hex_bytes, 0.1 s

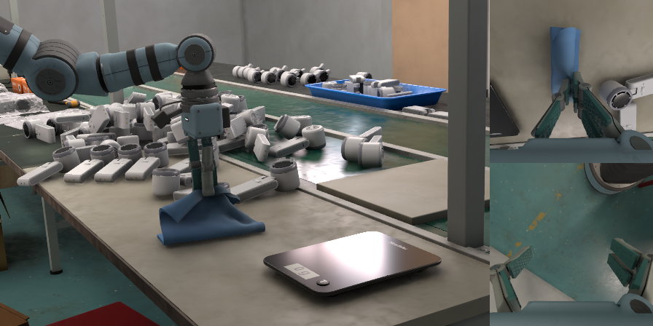R -345 300 507, 0 100 0, 29 0 96, 120. L -86 326 1238, 0 100 0, -36 0 93, 4. Camera 1163, -1 23 97, 100 6 0

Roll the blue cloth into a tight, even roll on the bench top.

8008008008008008000008707EC7D387480A7E4FFF
